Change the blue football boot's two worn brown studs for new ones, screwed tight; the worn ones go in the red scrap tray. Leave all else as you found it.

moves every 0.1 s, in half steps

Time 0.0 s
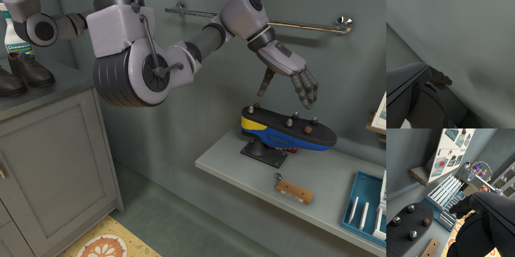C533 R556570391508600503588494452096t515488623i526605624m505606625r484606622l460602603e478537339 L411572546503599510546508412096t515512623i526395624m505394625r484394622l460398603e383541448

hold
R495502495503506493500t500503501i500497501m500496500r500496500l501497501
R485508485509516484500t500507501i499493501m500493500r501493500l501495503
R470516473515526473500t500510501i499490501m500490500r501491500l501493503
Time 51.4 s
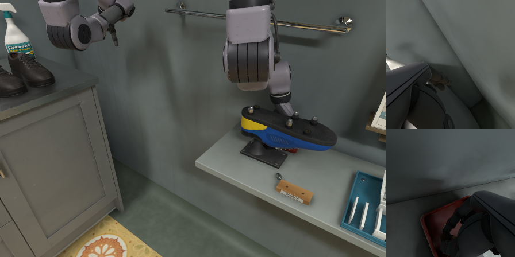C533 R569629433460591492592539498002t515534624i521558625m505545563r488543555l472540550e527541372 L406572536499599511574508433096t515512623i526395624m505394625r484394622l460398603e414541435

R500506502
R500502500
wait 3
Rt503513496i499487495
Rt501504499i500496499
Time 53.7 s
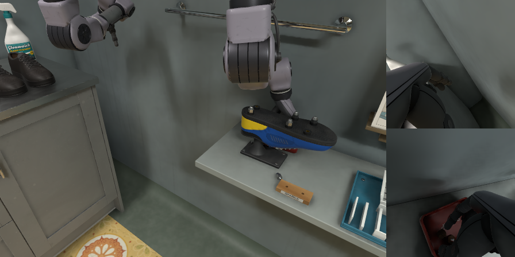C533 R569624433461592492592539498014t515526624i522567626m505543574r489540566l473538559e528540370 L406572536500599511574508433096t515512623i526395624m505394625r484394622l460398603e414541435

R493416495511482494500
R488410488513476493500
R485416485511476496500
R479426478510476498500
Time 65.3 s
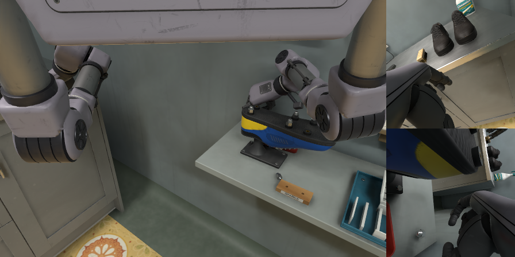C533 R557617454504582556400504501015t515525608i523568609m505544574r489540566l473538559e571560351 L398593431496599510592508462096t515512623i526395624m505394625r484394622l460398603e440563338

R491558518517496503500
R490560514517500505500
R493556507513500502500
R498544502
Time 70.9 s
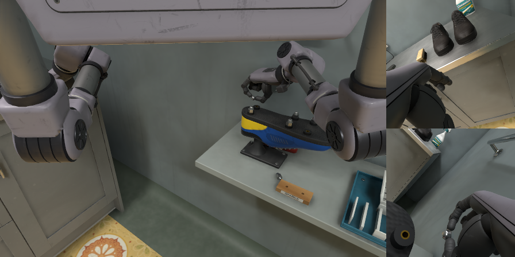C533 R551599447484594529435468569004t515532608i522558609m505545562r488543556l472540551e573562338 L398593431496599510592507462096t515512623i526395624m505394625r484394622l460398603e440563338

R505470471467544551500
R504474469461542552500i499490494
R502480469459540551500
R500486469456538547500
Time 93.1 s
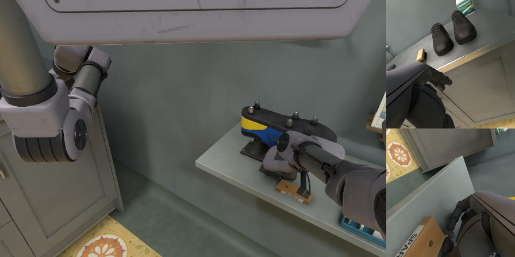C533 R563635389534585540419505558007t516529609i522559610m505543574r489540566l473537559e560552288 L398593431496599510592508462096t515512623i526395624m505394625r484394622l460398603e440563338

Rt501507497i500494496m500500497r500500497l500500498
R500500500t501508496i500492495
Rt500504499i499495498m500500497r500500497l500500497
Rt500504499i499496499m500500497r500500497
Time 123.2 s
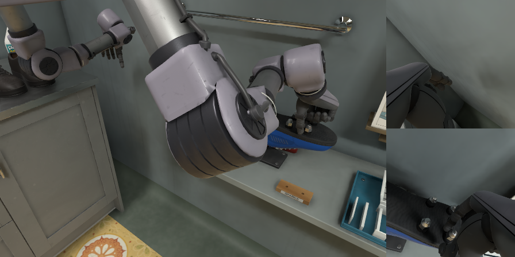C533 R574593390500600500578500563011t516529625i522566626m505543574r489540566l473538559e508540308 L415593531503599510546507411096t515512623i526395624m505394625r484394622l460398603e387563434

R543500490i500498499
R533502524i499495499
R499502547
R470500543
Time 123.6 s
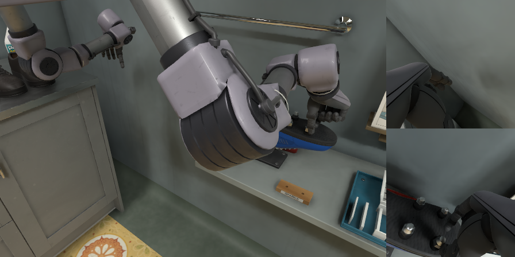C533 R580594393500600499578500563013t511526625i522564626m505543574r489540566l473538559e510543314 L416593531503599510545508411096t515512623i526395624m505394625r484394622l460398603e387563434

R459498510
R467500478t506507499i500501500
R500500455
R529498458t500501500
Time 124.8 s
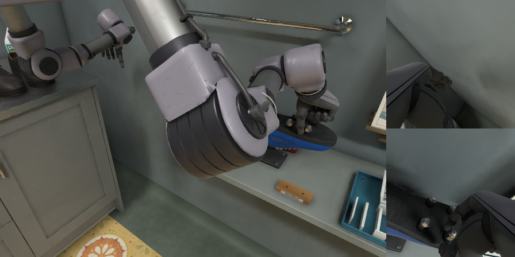C533 R575593390500600500578500563011t516529625i522567626m505543574r489540566l473538559e508540308 L415593531503599510546507411096t515512623i526395624m505394625r484394622l460398603e387563434

R541500490
R531500525t499500500i499494499
R499500547i500498500
R471500542
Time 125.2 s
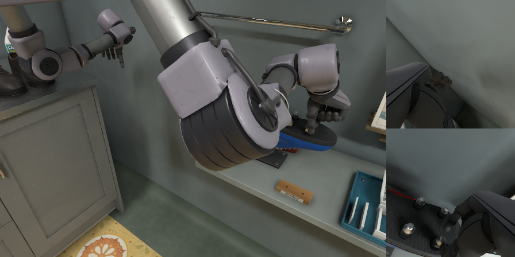C533 R580593392500600499578500563012t511526625i522563626m505543574r489540566l473538559e510543313 L416593531503599510545508411096t515512623i526395624m505394625r484394622l460398603e387563434

R459500510t504503500i500501500
R465500478t506507499
R498500456t503503499
R529500458t501500500
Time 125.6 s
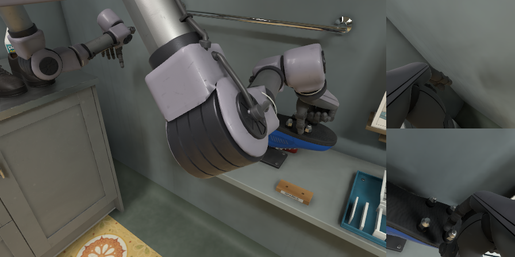C533 R574593390500600500578500563010t516530624i522567626m505543574r489540566l473538559e508540308 L415593531503599510546507411096t515512623i526395624m505394625r484394622l460398603e387563434

R543500490
R533500524t499499500i499494499
R499500549i500498500
R472500544
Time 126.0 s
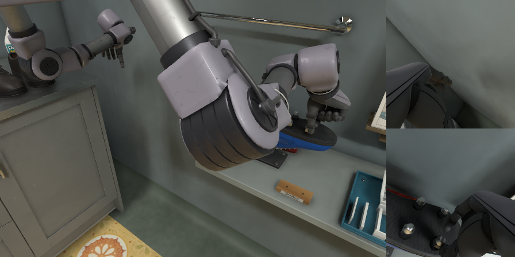C533 R580593393500600499578500563013t511525625i522564626m505543574r489540566l473538559e510543313 L416593531503599510545508411096t515512623i526395624m505394625r484394622l460398603e387563434

R459500510t504504500
R464500481t506508500
R481500473t502504500
R493500487t500501500
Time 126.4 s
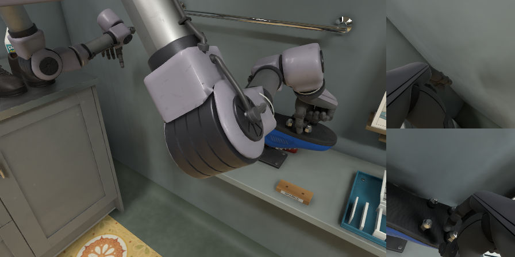C533 R573593391501600500578500563009t516530625i522564626m505543574r489540566l473538559e506542309 L415593531503599510545507411096t515512623i526395624m505394625r484394622l460398603e387563434

Rt499499500
hold
hold
hold
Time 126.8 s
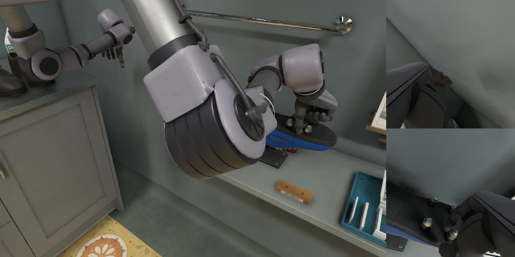C533 R573593391500600500578500563010t515529625i522564626m505543574r489540566l473538559e506542309 L415593531503599510545508411096t515512623i526395624m505394625r484394622l460398603e387563434

R502500500
R502500498
hold
hold
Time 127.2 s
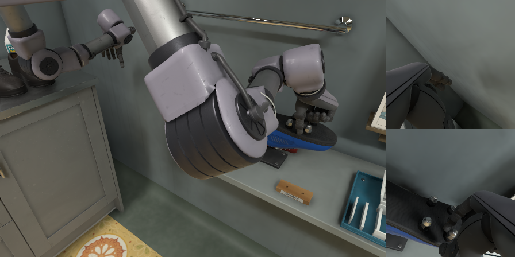C533 R573593391500600500578500563010t515529625i522564626m505543574r489540566l473538559e507542309 L415593531503599510545508411096t515512623i526395624m505394625r484394622l460398603e387563434

hold
R519500480
R537500468
R546500487i500499499
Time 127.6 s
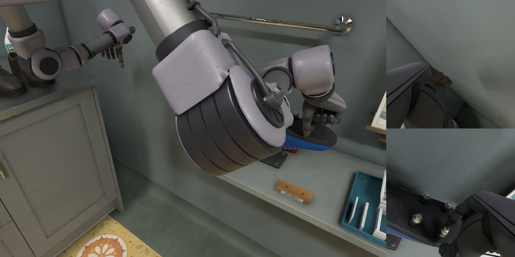C533 R578593388500600500578500563011t515529625i522566626m505543574r489540566l473538559e510538306 L416593531503599510545508411096t515512623i526395624m505394625r484394622l460398603e387563434

R535500522i500495498
R499500549
R470500543i500500501
R457500508i500501501
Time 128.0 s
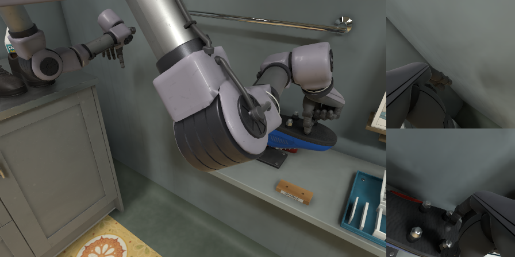C533 R577593394500600500578500563015t511524625i522564626m505543574r489540566l473538559e508545315 L416593531503599510545507411096t515512623i526395624m505394625r484394622l460398603e387563434

R465500478t507506499
R500500455
R529498458t501501500
R541500490
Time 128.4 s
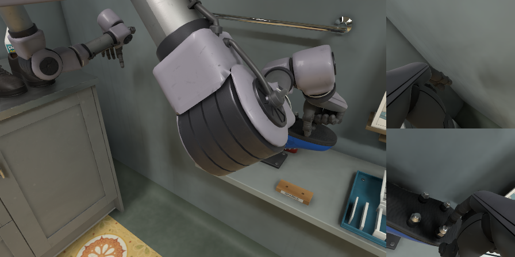C533 R578593387500600499578500563011t516529624i522566626m505543574r489540566l473538559e510537306 L416593531503599510545507411096t515512623i526395624m505394625r484394622l460398603e387563434

R532502526t499500500i499494498
R499502549i500498499
R471500542
R459498508i500501501
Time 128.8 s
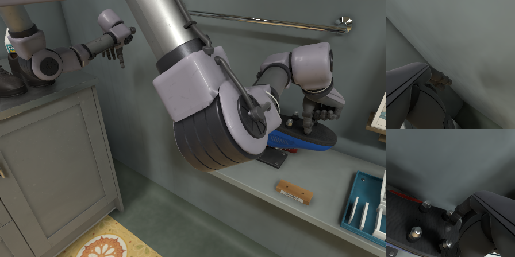C533 R577593394500600500578500563014t511524625i522563625m505543574r489540566l473538559e508545315 L416593531503599510545507411096t515512623i526395624m505394625r484394622l460398603e387563434

R463498479t507506500
R498500456
R529500458t501501500
R543502490i500497499
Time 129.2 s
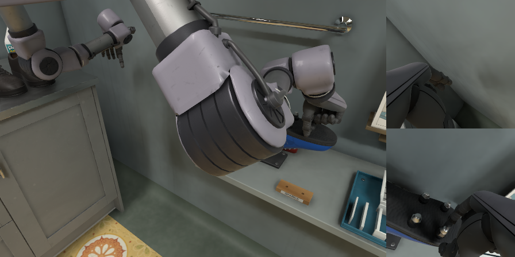C533 R578593387500600500578500563010t516529625i522566626m505543574r489540566l473538559e510538306 L416593531503599510546507411096t515512623i526395624m505394625r484394622l460398603e387563434

R533502524i499495498
R499500547t499499500
R471498542
R459500510t504502500i500501501
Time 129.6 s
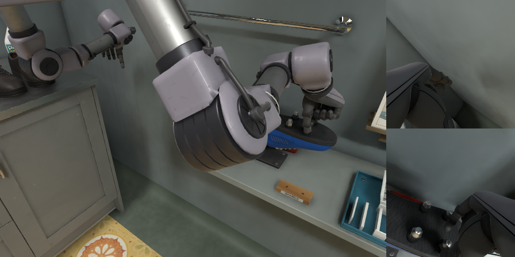C533 R577593394500600500578500563015t511524625i522563625m505543574r489540566l473538559e508545315 L416593531503599510545507411096t515512623i526395624m505394625r484394622l460398603e387563434

R465500478t507507499
R498500456t503504499
R529498458t500501500
R541500490
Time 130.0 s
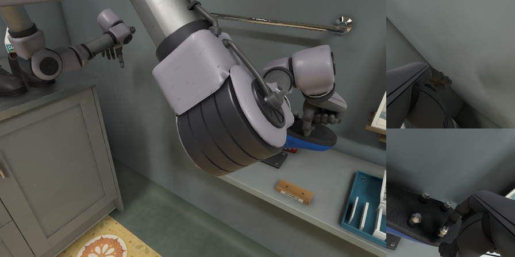C533 R578593387501600500578500563011t516529624i522567626m505543574r489540566l473538559e510538306 L416593531503599510545507411096t515512623i526395624m505394625r484394622l460398603e387563434

R533500524i499494498
R499502547i500498499
R471500542
R459500510i500501500
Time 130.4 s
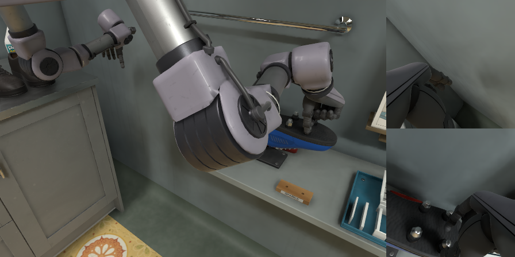C533 R577593394500600500578500563014t512524625i522563625m505543574r489540566l473538559e508544315 L416593531503599510545507411096t515512623i526395624m505394625r484394622l460398603e387563434

R465500478t507506499
R500500455t502503499
R529498458
R541500490
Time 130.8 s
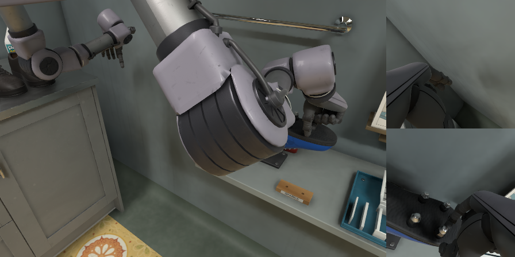C533 R578593387501600499578500563010t516529624i522566626m505543574r489540566l473538559e510537306 L416593531503599510545507411096t515512623i526395624m505394625r484394622l460398603e387563434

R531502525i499495499
R499502547i500499500
R471500542
R459498510t504502500
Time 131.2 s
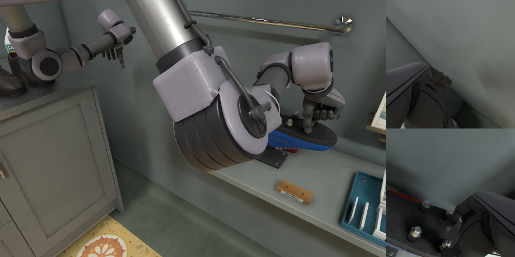C533 R577593394500600500578500563015t511524625i522564625m505543574r489540566l473538559e508545315 L416593531503599510545507411096t515512623i526395624m505394625r484394622l460398603e387563434

R464500481t507506500
R498500456
R529500458t500501500
R541500490
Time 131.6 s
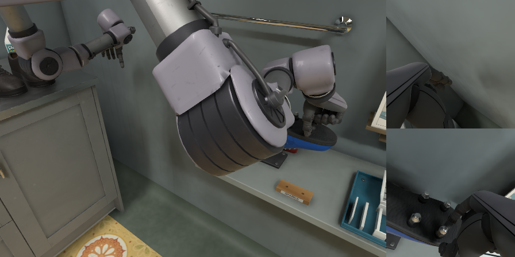C533 R578593387500600499578500563010t516529624i522566626m505543574r489540566l473538559e510538306 L416593531503599510546507411096t515512623i526395624m505394625r484394622l460398603e387563434

R531500525i499495499
R499500547i500499500
R474500544500498500500
R469500518500496500500
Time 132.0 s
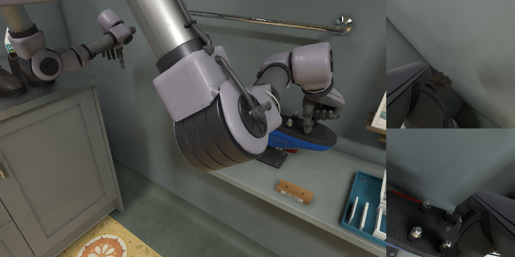C533 R577593394500600500577500563015t511523625i522564626m505543574r489540566l473538559e508544315 L416593531503599510545507411096t515512623i526395624m505394625r484394622l460398603e387563434

R481500496502494500500t507506499
R500498480500494500500t503504499
R512498477500496500500t501501500
R508500490500498500500t499500500
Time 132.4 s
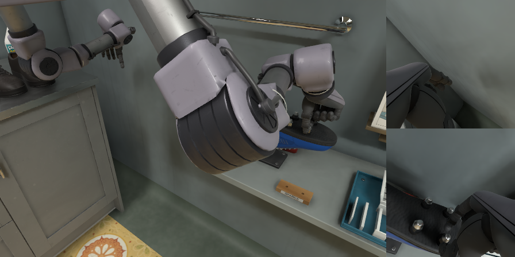C533 R578593391500600500575500566009t516529624i522564626m505543574r489540566l473538559e510541310 L416593531503599510545507411096t515512623i526395624m505394625r484394622l460398603e387563434

hold
R500500500
hold
Ri500498500
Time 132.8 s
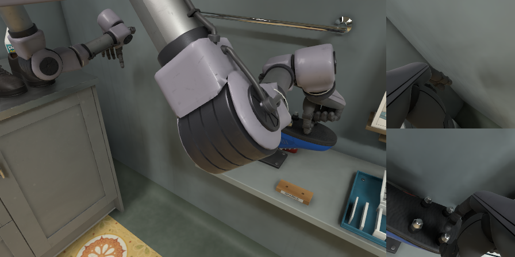C533 R578593391500600499575500566009t515529624i522564626m505543574r489540566l473538559e510540309 L416593531503599510545508411096t515512623i526395624m505394625r484394622l460398603e387563434

R498504500t500504500i499495500
R498506500502498500500
Ri499495500
R500502500t501499500i500498500
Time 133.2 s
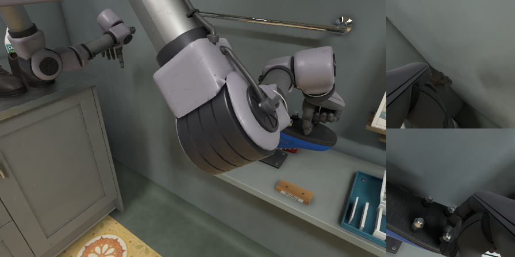C533 R577594391500600500574499567005t515531624i522560626m505543574r489540566l473538559e510540309 L415593531503599510545508411096t515512623i526395624m505394625r484394622l460398603e387563434

Rt501509497i499489496m500500499r500500499l500500499
R500502500t502520493i498480491m500500497r500500497l500500497
R500502500500504500500t503528489i498474487
R500500500500508500500m500500497r500500497l500500498
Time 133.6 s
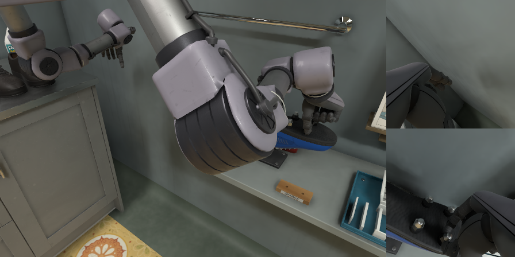C533 R577594391500600501576499566002t513534623i521557625m505544571r489540563l473538557e509541310 L415593531503599510545508411096t515512623i526395624m505394625r484394622l460398603e387563434

R500500498500512500500t505526489i498475487m500500497r500500497l500500498
R502500498500518500500m500500497l500500498
R502500498500524500500t507526490m500500497r500500497l500500498
R502500498498528500500
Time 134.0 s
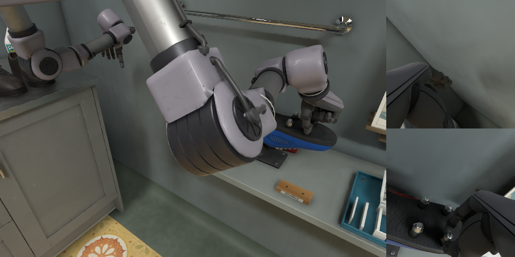C533 R577594391500600501585499553001t511534623i521557625m505544567r489540560l473538554e507544312 L415593531503599510546508411096t515512623i526395624m505394625r484394622l460398603e387563434

R502500498498530500500m500500497r500501497l500501498
R500500498500530500500
R499500496500526500500t509526489m500500497r500501498l500501498
R501500496498520500500
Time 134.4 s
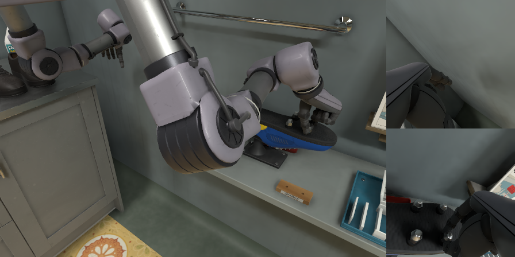C533 R577594391500600501594500535001t511535623i521557625m505544564r488541557l473539552e503549317 L415593532503599510546508411096t515512623i526395624m505394625r484394622l460398603e387563434

R502500498498516500500
R502500498500514500500t510525490m500501499r500501499l500501499
R501500496500512500500
R501500496498510500500
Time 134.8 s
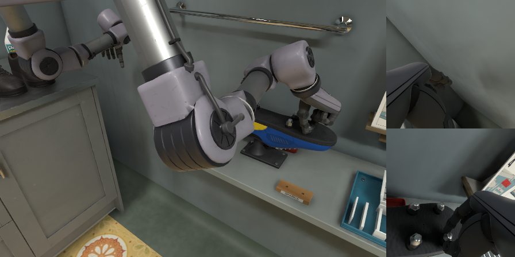C533 R577594391500600501597500526001t511534623i521557625m505545563r488542556l472540551e501551321 L415593532503599510545508411096t515512623i526395624m505394625r484394622l460398603e387563434

R502500498498508500500t511526489r500501500
R500500498500508500500
R499500496500506500500
hold
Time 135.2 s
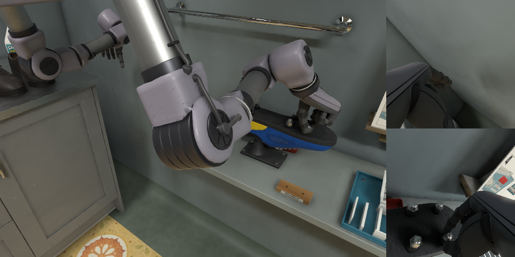C533 R577594391500600501598500522001t511534623i521557625m505545563r488543556l472540551e500552322 L415593532503599510545508411096t515512623i526395624m505394625r484394622l460398603e387563434

R502500498498502500500
hold
R500500498500502500500
hold
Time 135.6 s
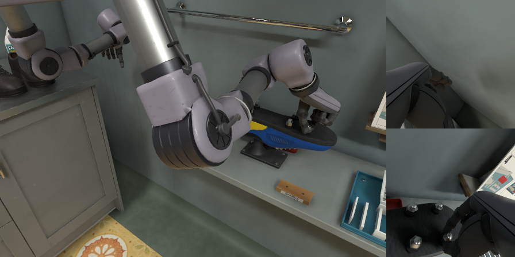C533 R577594391500600501598500520001t511534623i521557625m505545563r488543556l472540551e500553323 L415593531503599510545508411096t515512623i526395624m505394625r484394622l460398603e387563434

Rt512526489i498474487
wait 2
R502500498500496500500t506514495i499486494
R502500498500490500500t499500500i500499500
R502500498500486500500i500501500
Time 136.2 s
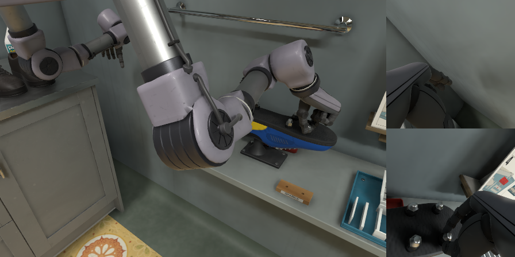C533 R577594391500600501597500524003t512533624i521558625m505545563r488543556l472540551e501552322 L415593531503599510545508411096t515512623i526395624m505394625r484394622l460398603e387563434

R500500498500488500500t500499500
R500500498500490500500
R500500500500494500500t501499500i500500499
R500496500t500496500i500504500m500500501
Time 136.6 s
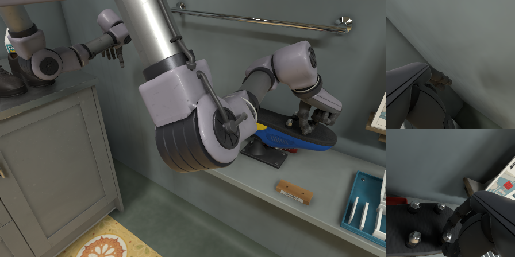C533 R577594391500600501595500531005t512532624i522560625m505545563r488543556l472540551e502550319 L416593531503599510545508411096t515512623i526395624m505394625r484394622l460398603e387563434

R500492500t502494500i501507500m500499505r500498504l500499504
R500486500i501507500m500500506r500499505l501498505
R500480502498498500500t502498500i500503500m500500506r500499505l501498506
R495472507497496507500t502499500m500500506r500499505l500499504
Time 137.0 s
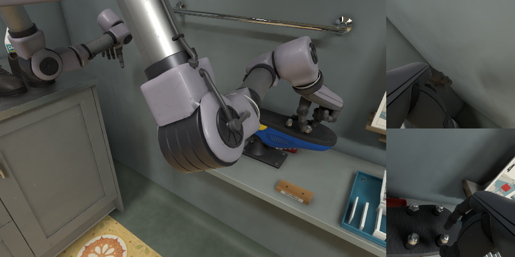C533 R577591391500600500595500532014t513526624i522567625m505544569r488542561l473538556e503549318 L415593531503599510545508411096t515512623i526395624m505394625r484394622l460398603e387563434

R489466516497492515500m500499505r500499505l500500503
R478470533495482525500t501500501r500499504
R467480551493470536500l500500501
R460488565493454538500
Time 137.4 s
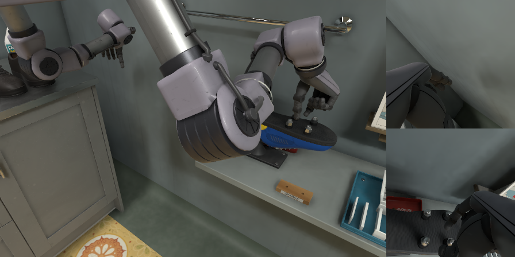C533 R572586397483598495588518544014t515526624i522567625m505543574r489540566l473538559e510549324 L416593531503599510545508411096t515512623i526395624m505394625r484394622l460398603e387563434

R453490572498440533500
R451492573506434521500
R454494568514432510500
R455496564520432498500
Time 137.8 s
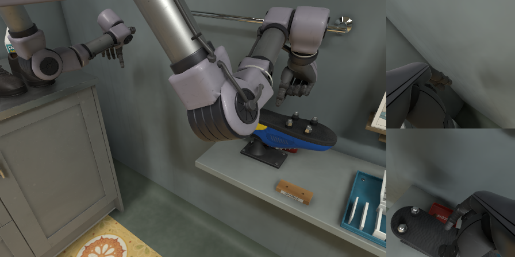C533 R561584412472595486554528579013t515526625i522567625m505543574r489540566l473538559e512552339 L415593531503599510546508411096t515512623i526395624m505394625r484394622l460398603e387563434

R458500559522434488500
R461506552522442479500
R466512543524450477500
R470522534520458478500
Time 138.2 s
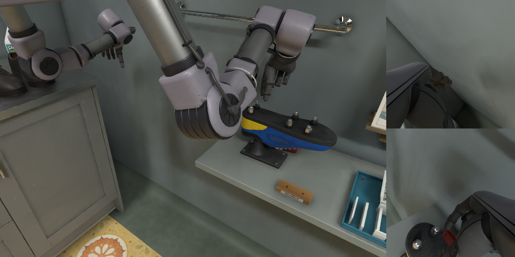C533 R553585424490599493516508598013t515526625i522567625m505543574r489540566l473538559e506556344 L415593531503599510546508411096t515512623i526395624m505394625r484394622l460398603e387563434

R478530525517468480500
R489536514510484488500
R496538503
R500524500500500500500
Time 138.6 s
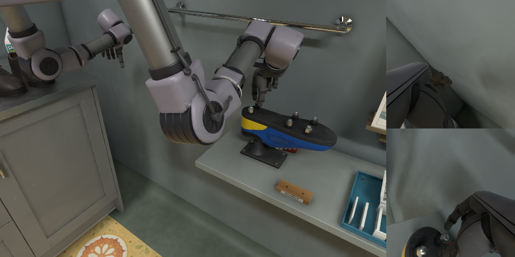C533 R550592428500600500501500600013t515526625i522567625m505543574r489540566l473538559e499558345 L415593531503599510545508411096t515512623i526395624m505394625r484394622l460398603e387563434

hold
hold
hold
R489500494t500502500i500499500
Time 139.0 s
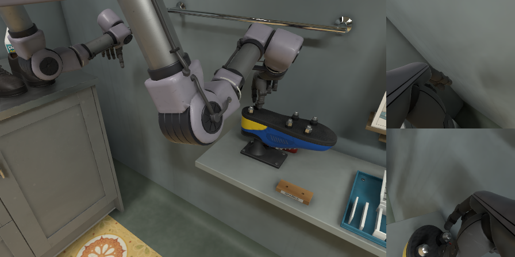C533 R550593428500600500501500600013t515526625i522566625m505543574r489540566l473538559e499558345 L416593531503599510545508411096t515512623i526395624m505394625r484394622l460398603e387563434

R480500490t500504499i500498499
R483500485t501510498i500492498m500500499r500500498l500500499
R499500484t500501500i500499501m500500501r500499500l500500501
R529500490t501505499i500497500m500500499r500500499l500500499
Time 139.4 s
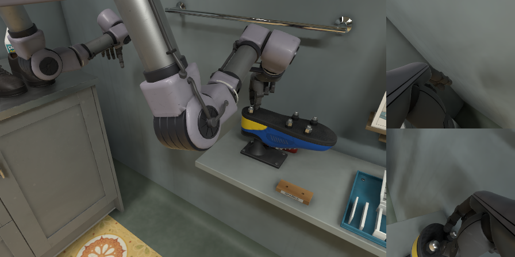C533 R548593425500600500501500600006t515532624i522563625m505543574r489540565l473538559e498558341 L415593531503599510545508411096t515512623i526395624m505394625r484394622l460398603e387563434

R547500503t499496501i500503501m500500501r500500501l500500501
R537498525
R506498540i500496500
R465500531t500498500i500498500
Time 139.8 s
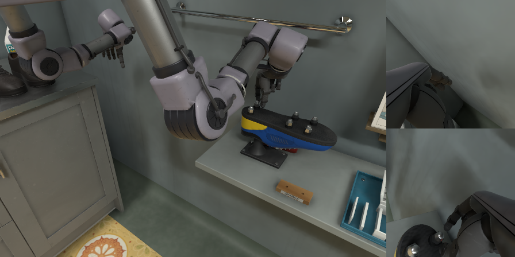C533 R552593430500600500501500600010t514528625i522564626m505543575r489540566l473538560e501558347 L416593531503599510545508411096t515512623i526395624m505394625r484394622l460398603e387563433

R448502506i500499500
R466502474
R496502460t506507500
R533500471t502503500
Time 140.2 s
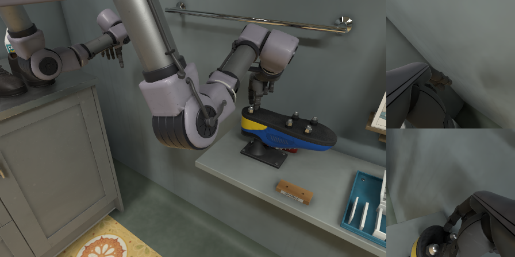C533 R548593425500600500501500600010t515529625i522564626m505543575r489540566l473538560e497559342 L415593531503599510545508411096t515512623i526395624m505394625r484394622l460398603e387563434

R550498494t500501500
R534498526
R502500540
R465502531
